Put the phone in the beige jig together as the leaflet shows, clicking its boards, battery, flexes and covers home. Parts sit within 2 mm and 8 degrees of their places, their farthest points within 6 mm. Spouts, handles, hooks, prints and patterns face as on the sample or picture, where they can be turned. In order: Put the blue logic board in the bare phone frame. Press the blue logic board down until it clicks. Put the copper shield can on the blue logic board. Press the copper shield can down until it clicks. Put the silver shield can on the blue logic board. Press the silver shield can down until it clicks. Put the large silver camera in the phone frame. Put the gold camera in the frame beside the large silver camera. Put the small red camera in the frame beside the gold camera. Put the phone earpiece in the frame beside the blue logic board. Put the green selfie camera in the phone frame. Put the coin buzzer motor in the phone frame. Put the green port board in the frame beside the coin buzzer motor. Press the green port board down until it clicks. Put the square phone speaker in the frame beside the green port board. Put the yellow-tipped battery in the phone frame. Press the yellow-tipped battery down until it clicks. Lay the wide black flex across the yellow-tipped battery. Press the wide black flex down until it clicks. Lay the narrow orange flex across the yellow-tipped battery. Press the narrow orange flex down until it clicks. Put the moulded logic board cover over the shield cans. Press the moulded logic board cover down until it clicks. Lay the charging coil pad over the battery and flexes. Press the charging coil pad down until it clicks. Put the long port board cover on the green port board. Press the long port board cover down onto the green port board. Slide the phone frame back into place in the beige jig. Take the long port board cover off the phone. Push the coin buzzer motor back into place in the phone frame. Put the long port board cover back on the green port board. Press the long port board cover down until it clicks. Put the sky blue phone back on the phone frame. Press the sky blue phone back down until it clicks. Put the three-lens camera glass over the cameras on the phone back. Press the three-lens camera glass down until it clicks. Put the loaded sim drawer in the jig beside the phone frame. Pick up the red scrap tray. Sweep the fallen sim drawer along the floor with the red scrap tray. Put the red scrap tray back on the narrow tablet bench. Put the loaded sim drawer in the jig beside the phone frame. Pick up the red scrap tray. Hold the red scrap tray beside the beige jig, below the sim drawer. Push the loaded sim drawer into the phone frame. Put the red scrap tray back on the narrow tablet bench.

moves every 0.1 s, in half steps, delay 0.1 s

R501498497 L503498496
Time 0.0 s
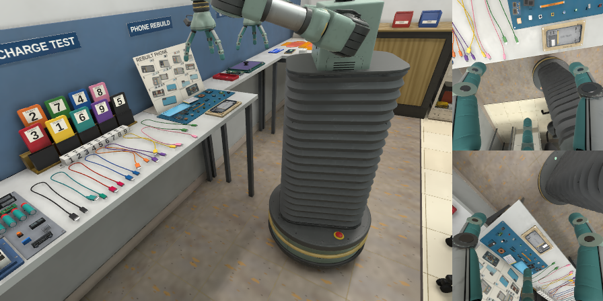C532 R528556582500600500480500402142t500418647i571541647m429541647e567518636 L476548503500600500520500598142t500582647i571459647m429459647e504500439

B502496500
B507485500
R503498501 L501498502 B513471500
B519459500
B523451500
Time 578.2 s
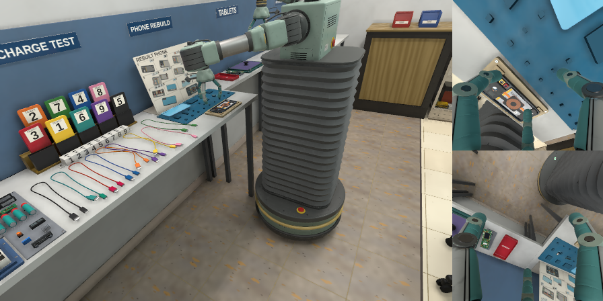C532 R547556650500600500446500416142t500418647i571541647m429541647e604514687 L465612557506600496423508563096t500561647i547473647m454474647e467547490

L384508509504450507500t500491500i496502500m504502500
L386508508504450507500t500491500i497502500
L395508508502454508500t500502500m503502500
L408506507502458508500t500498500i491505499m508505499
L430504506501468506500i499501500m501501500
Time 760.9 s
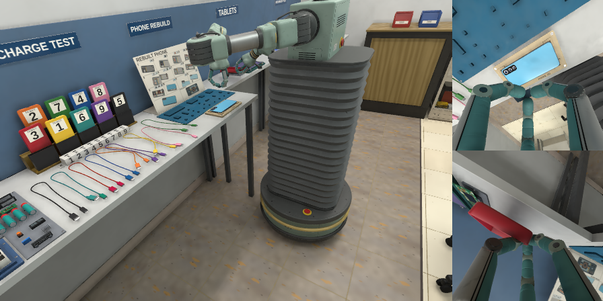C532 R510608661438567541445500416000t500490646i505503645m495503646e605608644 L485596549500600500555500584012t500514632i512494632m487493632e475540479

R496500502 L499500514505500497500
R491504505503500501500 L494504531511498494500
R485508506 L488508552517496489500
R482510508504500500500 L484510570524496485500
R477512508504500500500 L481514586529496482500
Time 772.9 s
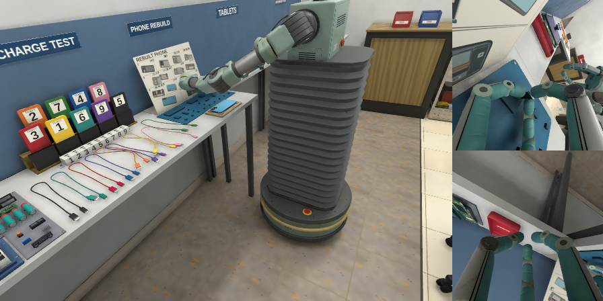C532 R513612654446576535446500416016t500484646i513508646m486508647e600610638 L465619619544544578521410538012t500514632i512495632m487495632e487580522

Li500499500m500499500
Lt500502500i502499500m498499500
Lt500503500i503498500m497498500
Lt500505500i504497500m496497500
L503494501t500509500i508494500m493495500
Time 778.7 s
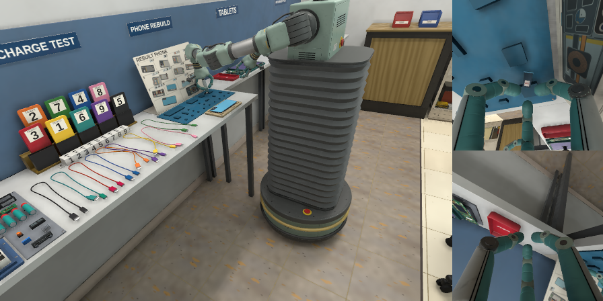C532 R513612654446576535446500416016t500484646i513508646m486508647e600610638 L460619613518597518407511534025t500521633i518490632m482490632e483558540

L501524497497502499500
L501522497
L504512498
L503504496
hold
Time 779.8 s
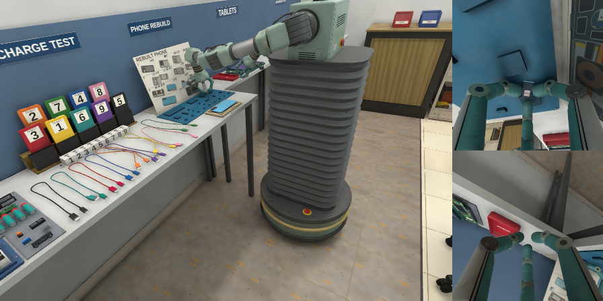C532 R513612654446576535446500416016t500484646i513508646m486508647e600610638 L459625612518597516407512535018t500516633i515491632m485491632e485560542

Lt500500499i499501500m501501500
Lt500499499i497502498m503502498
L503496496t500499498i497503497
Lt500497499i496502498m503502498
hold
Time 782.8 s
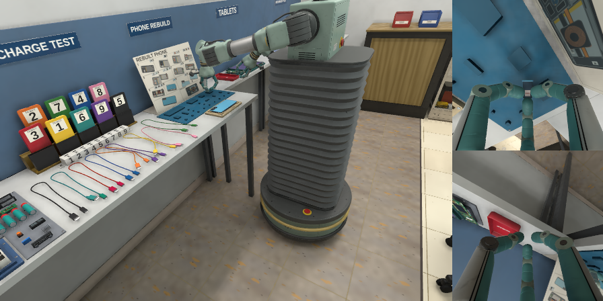C532 R513612654446576535446500416016t500484646i513508646m486508647e600610638 L463620608500600500424500565012t500514632i512493632m488493632e482555539

L525502470500564500500
L524502469499562498500
L525502470499562498500
L523504471500562500500
L523504471500562500500
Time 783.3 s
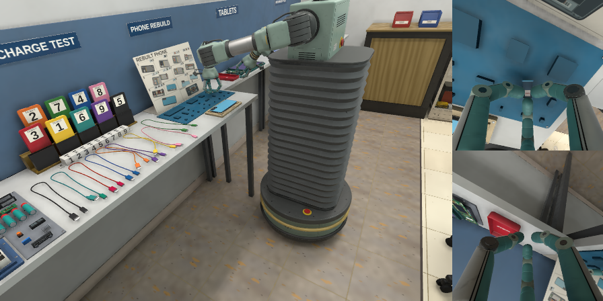C532 R513612654446576535446500416016t500484646i513508646m486508647e600610638 L469621600500600500471500596012t500514632i512493632m488493632e479553531

L521502475500554500500
L516500480500542500500
L509498488500524500500
hold
hold
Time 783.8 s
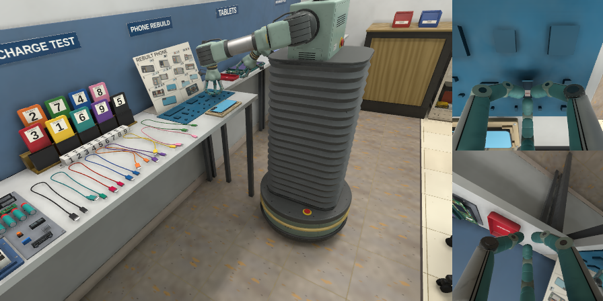C532 R513612654446576535446500416016t500484646i513508646m486508647e600610638 L472622596500600500506500600012t500514632i512493632m488493632e477552526

L502498499
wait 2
L502502499
L502506499
L500508500e505516502
L500508500
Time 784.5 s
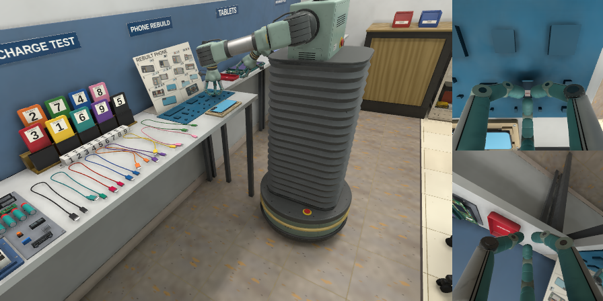C532 R513612654446576535446500416016t500484646i513508646m486508647e600610638 L472623596500600500505500600012t500514632i512493632m488493632e477552526

hold
hold
hold
Lt500498498i499503499m501500499
Lt500499500i500501500m501500500
Lt500501500i501500500m499500500
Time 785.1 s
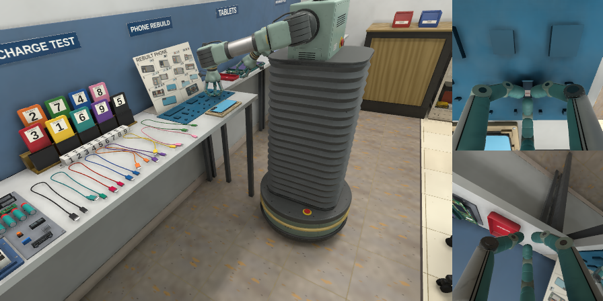C532 R513612654446576535446500416016t500484646i513508646m486508647e600610638 L472624596500600500505500600012t500514632i512493632m488493632e477554527

Lt500502500i502499500m498499500
Lt500504500i503498500m496498500
Lt500506500i505497500m495497500
Lt500506500i506497500m494497500
hold
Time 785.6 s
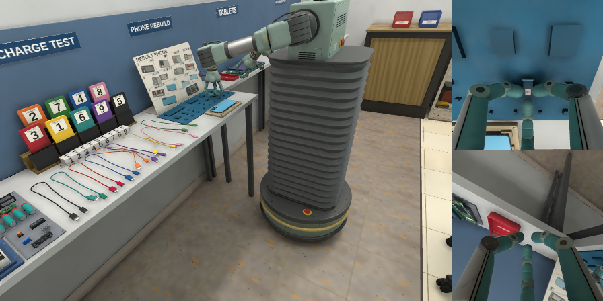C532 R513612654446576535446500416016t500484646i513508646m486508647e600610638 L472624596500600500505500600019t500518632i515491632m485492632e477554527

Lm497498501
hold
hold
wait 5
L502488499500496500500
L502482499500490500500
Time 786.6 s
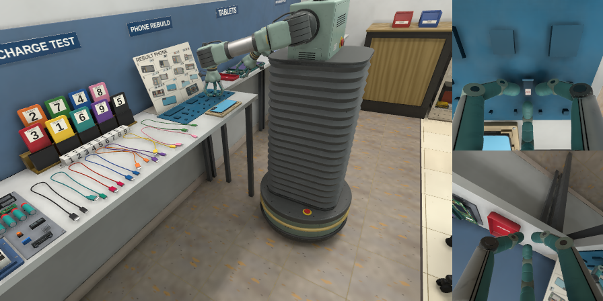C532 R513612654446576535446500416016t500484646i513508646m486508647e600610638 L472624596500600500505500600028t500522632i519489632m481489632e477554527

L500482500500474500500
L498490501500458500500
L496496502500448500500
L496498502500444500500
L496498502500444500500
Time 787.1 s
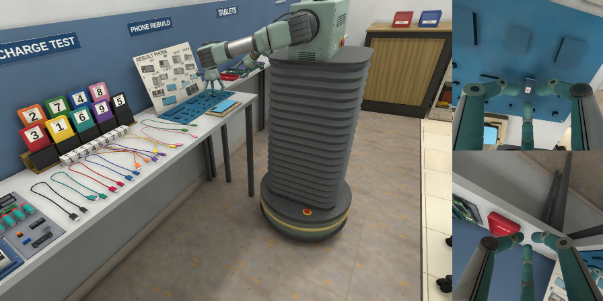C532 R513612654446576535446500416016t500484646i513508646m486508647e600610638 L472622597500600500482500598028t500522632i519489632m481489632e477554527

L496498502500444500500
L496498502501446502500
L496496502500446500500
L496496502500444500500
L496498502500446500500
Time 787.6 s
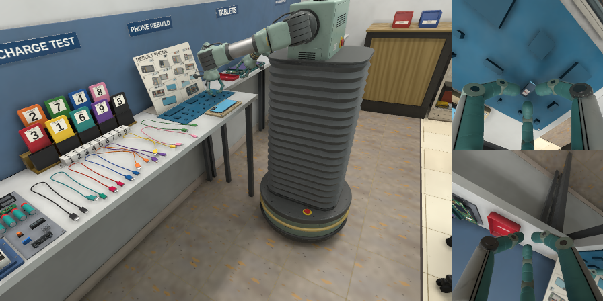C532 R513612654446576535446500416016t500484646i513508646m486508647e600610638 L470622597500600500441500581028t500522632i519489632m481489632e478557527

L498498501500452500500
L497498499500460500500
L500496500500476500500
hold
hold
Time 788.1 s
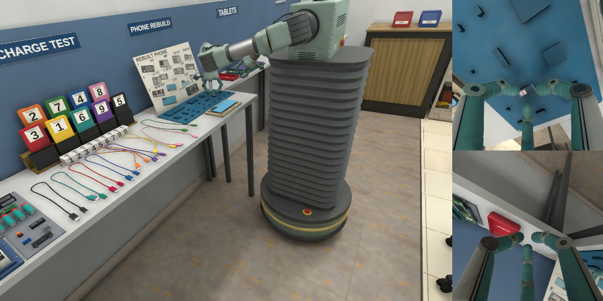C532 R513612654446576535446500416016t500484646i513508646m486508647e600610638 L470622598501600500416500554028t500522632i519489632m481489632e479558528

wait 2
L500502500501500502500
L498508501501498502500
L496512502
L496510502
L498504501500500500500
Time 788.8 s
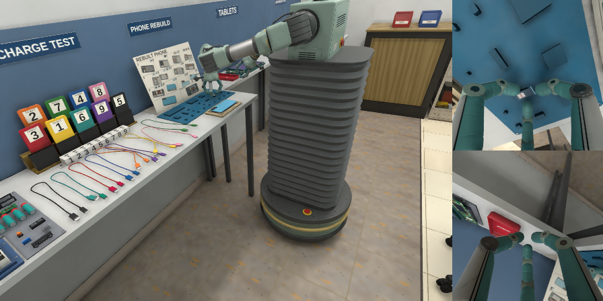C532 R513612654446576535446500416016t500484646i513508646m486508647e600610638 L469624598500600500415500553028t500522632i519489632m481489632e479559529

hold
hold
Lt500495500i497502500m503502500
Lt500494500i491505500m509505500
Lm504502500
Lt500496500i496502500m504503500
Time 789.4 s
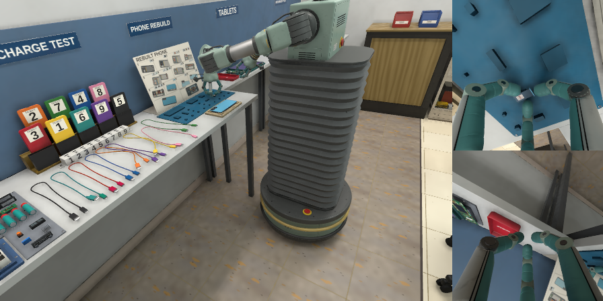C532 R513612654446576535446500416016t500484646i513508646m486508647e600610638 L469624599500600500415500553022t500519632i516490632m483490633e480560529

Li498502500m503502500
Lt500497501i501500500
Lt500501500i498501499m501500499
Lt500499498i495502497m503501497
Lm504502497
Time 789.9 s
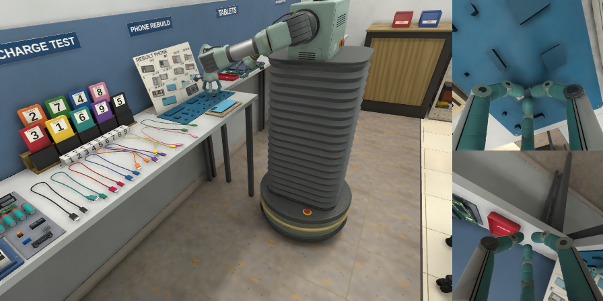C532 R513612654446576535446500416016t500484646i513508646m486508647e600610638 L469624599500600500415500553013t500514633i513493633m488493633e480560529

Li495502497
hold
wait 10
L502496499
L502494499
L502490499
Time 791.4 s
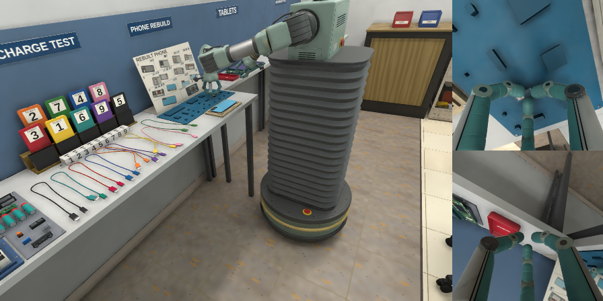C532 R513612654446576535446500416016t500484646i513508646m486508647e600610638 L469624599500600500415500553012t500515631i512494632m488494632e480560529

L502484499
L502478499
L502474499
L501474497
L501480497e500498504
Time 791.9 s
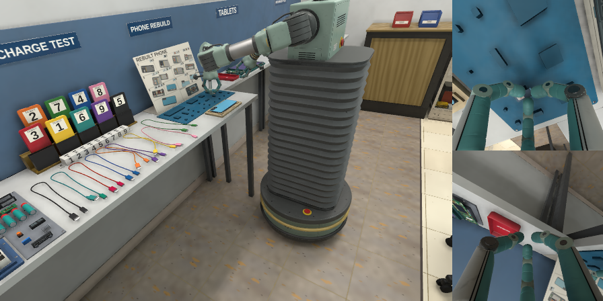C532 R513612654446576535446500416016t500484646i513508646m486508647e600610638 L469621599500600500415500553012t500515631i512494632m488494632e479558529

hold
hold
hold
L506496490500512500500
L510494476500528500500
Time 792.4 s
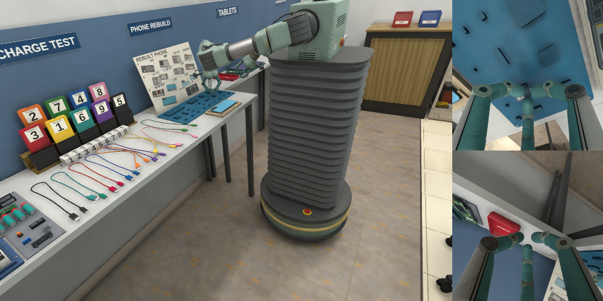C532 R513612654446576535446500416016t500484646i513508646m486508647e600610638 L468619599500600500415500553012t500515631i512494632m488494632e479557529

L516492462501548502500
L519490451501562502500m504501497
L522490445503574501500
L523490442503578501500
L524490439503578501500
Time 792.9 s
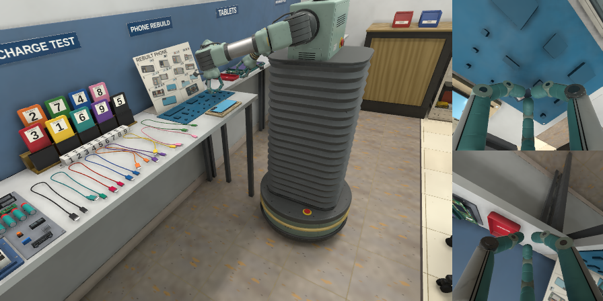C532 R513612654446576535446500416016t500484646i513508646m486508647e600610638 L471618592499600501437499578012t500515631i512494632m488494632e476555519

L522488440503578501500
L523488442502578499500
L523490442502578499500
L525488441502578499500
L523490442502578499500
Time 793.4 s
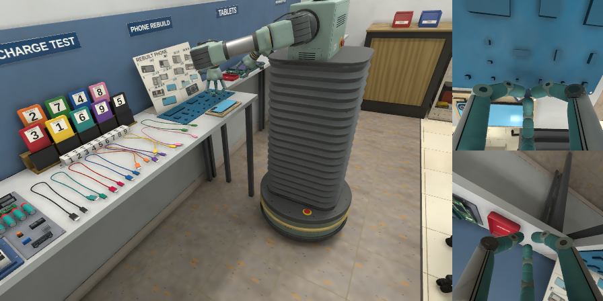C532 R513612654446576535446500416016t500484646i513508646m486508647e600610638 L477615577500600504502496600012t500515631i512494632m487494632e473550505

L523490442502580499500m504501498
L523492442502580499500
L523498442502578499500
L523502442501578497500e505490447
L523506442501578497500
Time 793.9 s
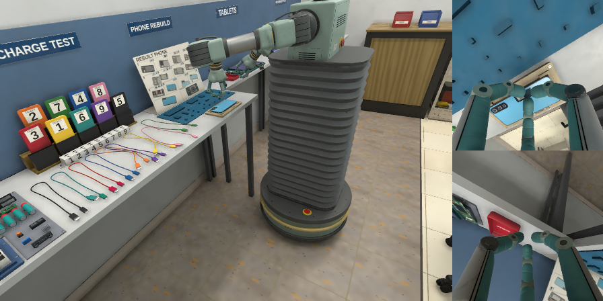C532 R513612654446576535446500416016t500484646i513508646m486508647e600610638 L482614563503600504562495579012t500515631i512494632m487494632e473544492

L523506442501580497500
L524506444501580497500
L524506444501580497500
L524506444501578497500
L523506442501578497500
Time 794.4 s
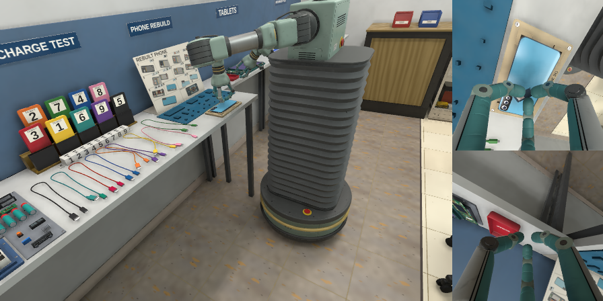C532 R513612654446576535446500416016t500484646i513508646m486508647e600610638 L487616550507600502596493526012t500515631i512494632m487494632e475541481

L524504444501578497500
L524504444498578496500
L523508446498574496500
L520512453499566498500
L515520469499546498500
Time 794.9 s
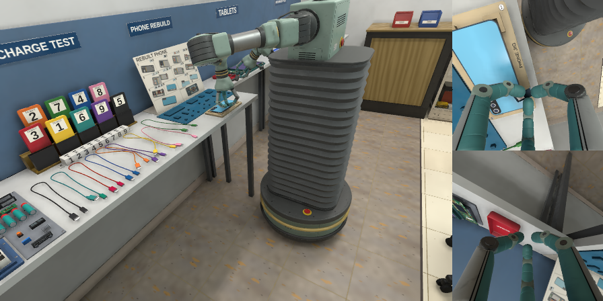C532 R513612654446576535446500416016t500484646i513508646m486508647e600610638 L492618536509600497593490464012t500515631i512494632m487494632e477538472

L507524484
L504518495498508501500
hold
hold
L503498501
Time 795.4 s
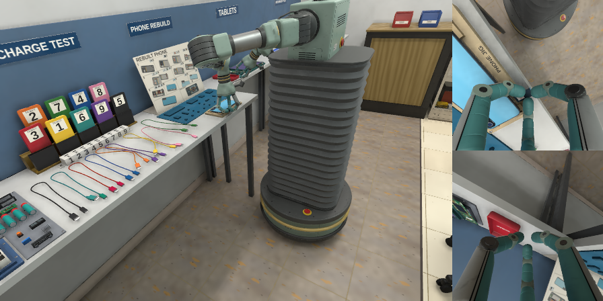C532 R513612654446576535446500416016t500484646i513508646m486508647e600610638 L494623532509599494583490446012t500515631i512494632m487494632e478539470

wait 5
L503496501
hold
hold
L501498502500504500500
L499500503500510500500
L499502503500516500500
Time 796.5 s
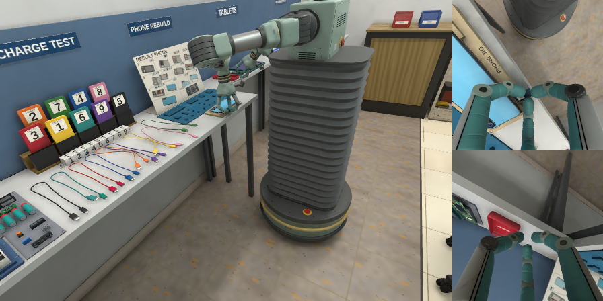C532 R513612654446576535446500416016t500484646i513508646m486508647e600610638 L494623532509599494583490446012t500515631i512494632m487494632e478539471

L500502500500516500500
L500502500500514500500
L499500498500512500500
Lm504500498
L500498500
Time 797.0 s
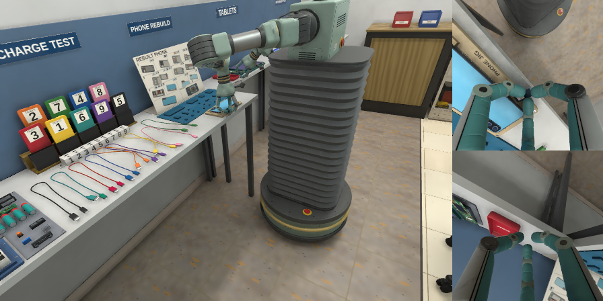C532 R513612654446576535446500416016t500484646i513508646m486508647e600610638 L493624532508599493576489436012t500515631i512494632m487494632e477539472

hold
L501498502
hold
hold
Li496502497
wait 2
L501496502
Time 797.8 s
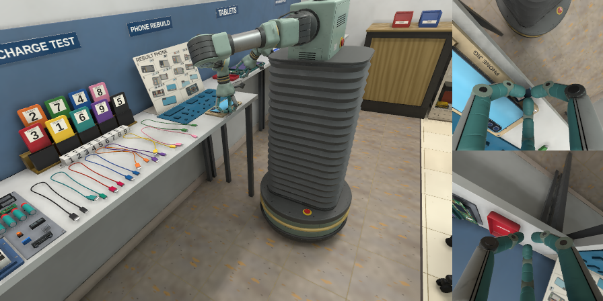C532 R513612654446576535446500416016t500484646i513508646m486508647e600610638 L493624532508599493575489435012t500515631i512494632m487494632e477539472

hold
hold
L502496499
hold
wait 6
L501496502
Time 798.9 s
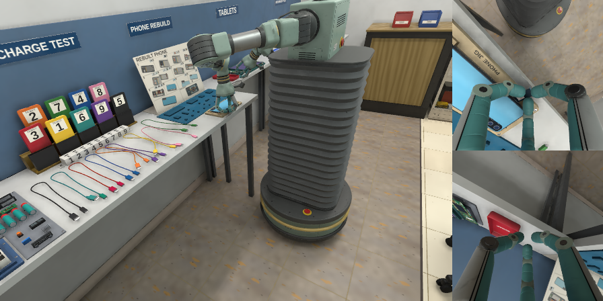C532 R513612654446576535446500416016t500484646i513508646m486508647e600610638 L492623532508599493575489435012t500515631i512494632m488494632e477538472

hold
hold
L500498500
hold
hold
hold
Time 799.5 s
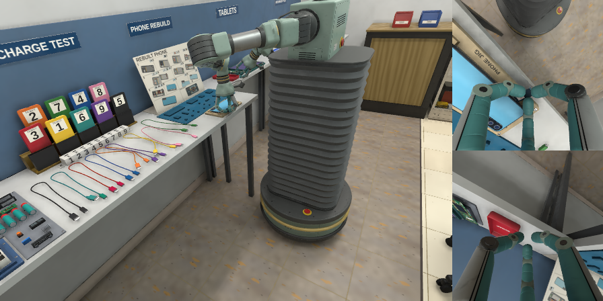C532 R513612654446576535446500416016t500484646i513508646m486508647e600610638 L492623532508599493575489435012t500515631i512494632m488494632e477538472

hold
hold
L503496501t500498499
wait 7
L504496498
hold
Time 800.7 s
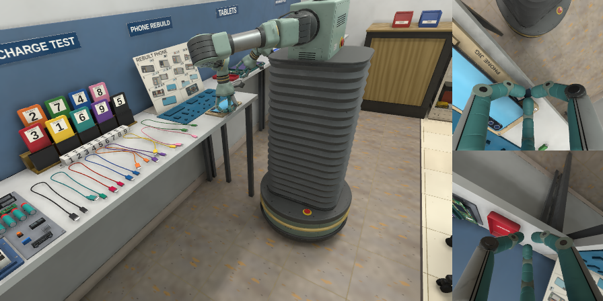C532 R513612654446576535446500416016t500484646i513508646m486508647e600610638 L492623532508599493575489435012t500515631i512494632m488494632e477538472

hold
L503498501i496501498m504501498
hold
hold
L501498502
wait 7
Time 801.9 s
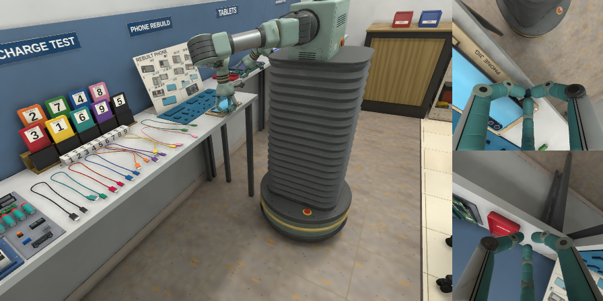C532 R513612654446576535446500416016t500484646i513508646m486508647e600610638 L492623533508599493575489435012t500515631i512494632m488494632e477538472

hold
L504498498
hold
hold
hold
L503498501
hold
L501498502
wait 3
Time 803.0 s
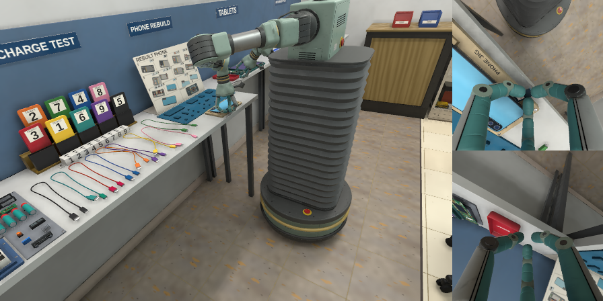C532 R513612654446576535446500416016t500484646i513508646m486508647e600610638 L492623532508599493575489435012t500515631i512494632m488494632e477538472

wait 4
L503496501500498500500
L503496501500496500500
L504496500500496500500
hold
hold
L502498499
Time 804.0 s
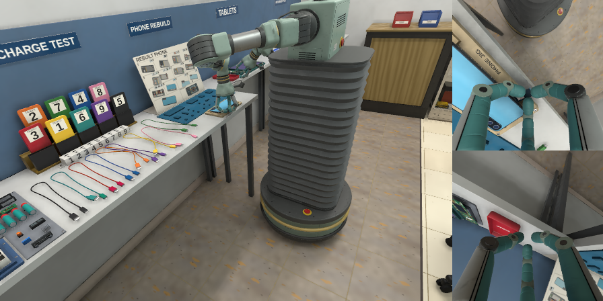C532 R513612654446576535446500416016t500484646i513508646m486508647e600610638 L492623533508599493577489437012t500514631i512494632m488494632e477538472

L500498500
hold
L501496502
hold
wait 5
L503498501502494504500
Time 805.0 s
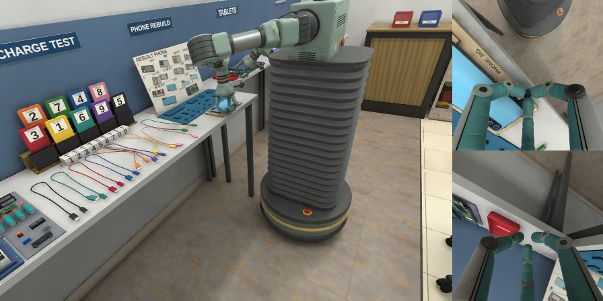C532 R513612654446576535446500416016t500484646i513508646m486508647e600610638 L492623533508599493577489437012t500515631i512494632m488494632e477538472

L504500500506488506500
hold
Li496500498
L504498500
Lm504502497
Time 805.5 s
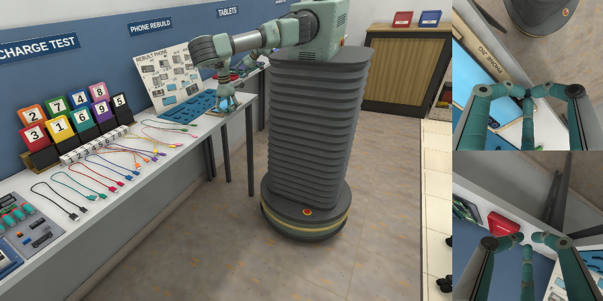C532 R513612654446576535446500416016t500484646i513508646m486508647e600610638 L492623533506600496580493441012t500514631i512494632m488494632e478539470

L503498501
L501498502
Li496501498
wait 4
L500496500
hold
hold
L503498501
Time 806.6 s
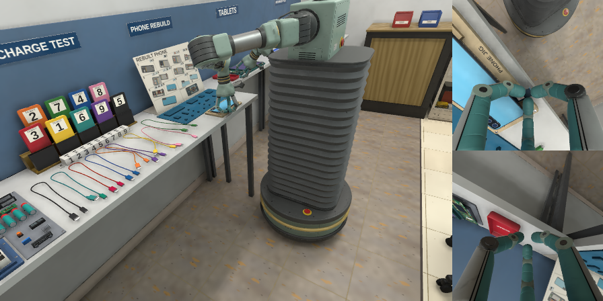C532 R513612654446576535446500416016t500484646i513508646m486508647e600610638 L492624533506600496580493441012t500514631i512494632m488494632e478539471

hold
hold
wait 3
L502498499
hold
hold
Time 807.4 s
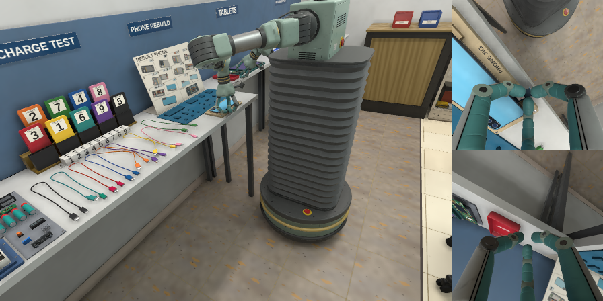C532 R513612654446576535446500416016t500484646i513508646m486508647e600610638 L492624533506600496580493441012t500514631i512494632m488494632e478539471

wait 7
L502496499497500499500
L502496499496500497500
L502496499494500494500
L500496500496500493500t500498499i496501499m505502497
L501496502497500495500i497501499m503501499
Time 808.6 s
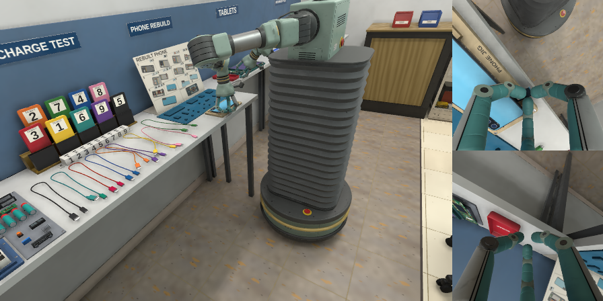C532 R513612654446576535446500416016t500484646i513508646m486508647e600610638 L492623532509599494580489441009t500514631i509495631m489494631e478539471

Lt500499500i499500500m501500500
L501496502497498499500
Lt500498500m501501500
Li500501500
Lm502501499
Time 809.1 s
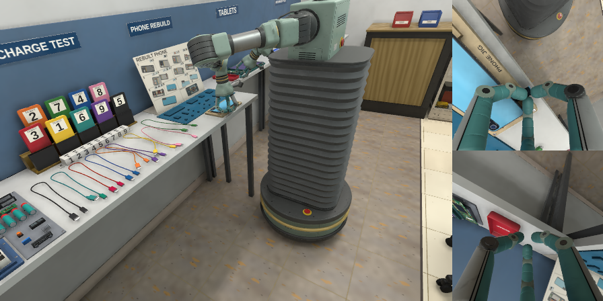C532 R513612654446576535446500416016t500484646i513508646m486508647e600610638 L492623532511599492580487442007t500514632i508495631m490494632e477539473

hold
Li499500500
Li499500500m503501498
Lt500497499i498501500m504502498
Lt500496498i498501499
Li498501499
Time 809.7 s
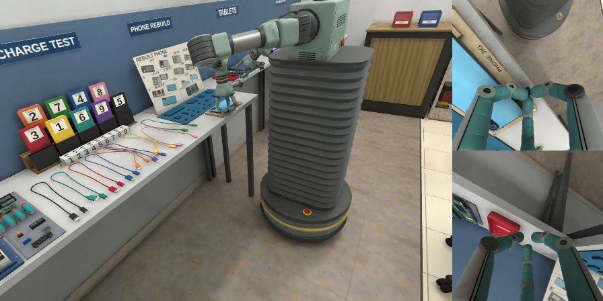C532 R513612654446576535446500416016t500484646i513508646m486508647e600610638 L492623532511599492580487442006t500514632i506496631m490495632e477539473

hold
R501498502 Lt500498499i501500501m502501499
R493498508501500502500
R482498517502500504500 Li502499501m501500499
R469498526503500505500
R460498531503500505500 Lt500499499
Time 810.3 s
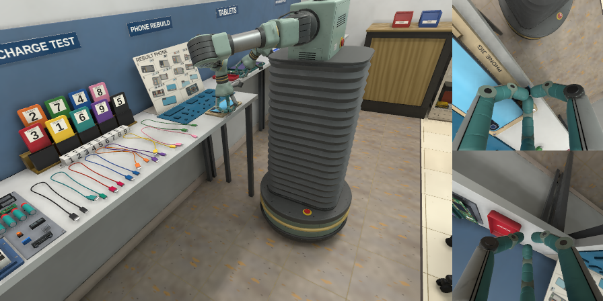C532 R511612655445576536446500416016t500484646i513508646m486508647e600609639 L492623532511599492580487442005t500514633i506496631m490495632e477539473

R454498537504500507500 Li501499501
R449500540504500507500
R450508541504500507500 Lt500498499i499500500
R450518539503500505500 Li499501499m502501498
R465532528503500505500 Lt500497498
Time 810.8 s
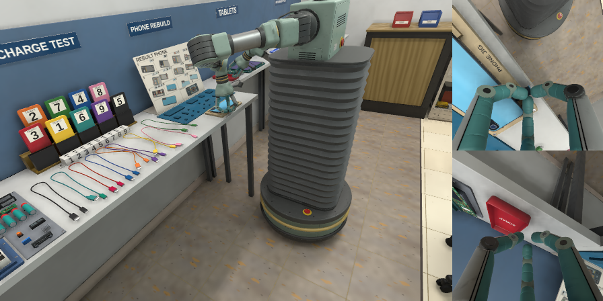C532 R500612663442572538446500416016t500484646i513508646m486508647e595605644 L492623532511599492580487442007t500514632i508496631m490495632e477539473

R479540516 Lt500497499
R495540507
R501532502
R503518501 Lt500498499m502501499
Li501499501m501500499
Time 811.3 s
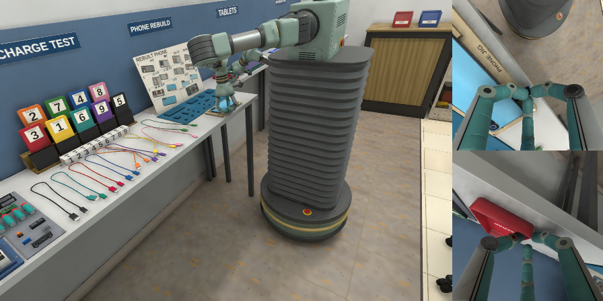C532 R494620668440570539446500416016t500484646i513508646m486508647e596605644 L492623532511599492580487442006t500514633i507496631m490495632e477539473

Ri503500501
Ri504500502 Lt500499499
hold
Ri505501502
Ri506501502
Rt500504501i500498502m504498500 Lt500498499i499500500m502501499
Rt500504500i499498501
Rt500501500i500499500m502499499
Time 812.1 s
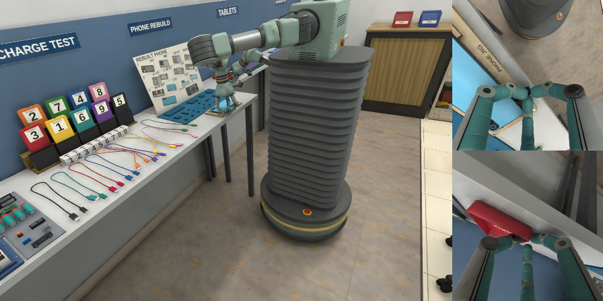C532 R494621667440570538446500416013t500485647i511508646m487508647e596605644 L492623532511599492580487442006t500514632i507496631m490495632e477539473

Rt500511494i488491492m515492491
Rt500519489i478486484m524486483 Lm501500499
Rt500522487i475485480m526485480 Li501500500
Rt500519489i479487484m521487484
Rt500518490i480488485m520488485 Lt500499499m500500499
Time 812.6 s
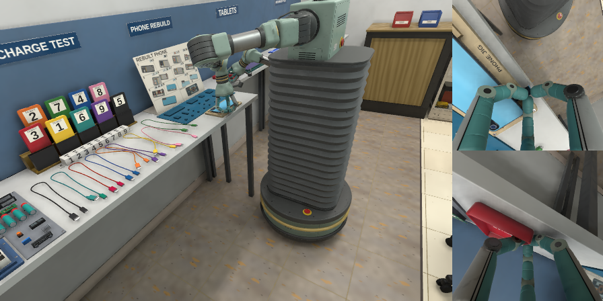C532 R494622668440570539446500416000t500490645i505504644m495504644e596605644 L492623533511599492580487442006t500514633i507496631m490495632e477539473

R502498499t500516490i482488486m519489486
Rt500515491i483489487m517489487
Rt500514492i484490489m516490489 Lt500497499i499501500m503501499
Rt500513493i485491490m515491490 Lt500496498i498501498m504501497
Rt500512493i486491490m514491490 Li497501498m504502497
